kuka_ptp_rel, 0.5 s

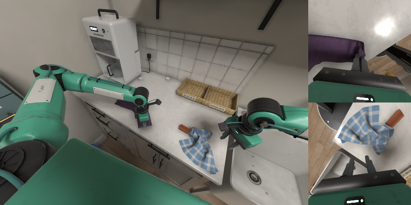R joints 103 51 -106 131 -89 79 -49, 428 -194 123, 1 1 -100, 79 61 1, 35. L joints 87 54 -105 127 84 -76 17, 420 210 37, -8 -6 -99, -83 -56 10, 5. Torso joints 699. Base. Head 22 46. Camera 129 30 576, 64 26 -72, 37 -93 0

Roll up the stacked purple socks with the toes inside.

R: PTP_REL {A1 -0.02, A2 0.04, A3 -0.02, A4 0.09, A5 -0.08, A6 -0.03, A7 0.06}
L: PTP_REL {A1 -4.99, A2 0.03, A3 3.63, A4 -23.94, A5 32.39, A6 -5.98, A7 -29.89}
L: GRIP(0.0)
